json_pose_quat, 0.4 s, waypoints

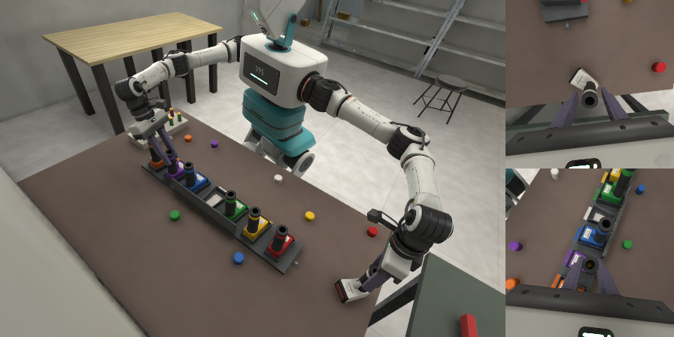R 548 16 123, -20 37 -91, 88 48 0, 32. L 313 709 106, 0 0 -100, -97 -26 0, 56. Base. Camera 779 674 747, -50 -51 -70, -77 63 9
{"right": {"position": [0.548, 0.016, 0.123], "rotation": [0.187, -0.499, -0.839, -0.111], "gripper": 0.032}, "left": {"position": [0.313, 0.709, 0.106], "rotation": [0.001, -0.793, 0.610, 0.002], "gripper": 0.056}, "base": [0.000, 0.000, 0.000]}

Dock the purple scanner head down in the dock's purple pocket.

{"right": {"position": [0.548, 0.016, 0.121], "rotation": [0.186, -0.499, -0.839, -0.112], "gripper": 0.051}, "left": {"gripper": 0.016}}
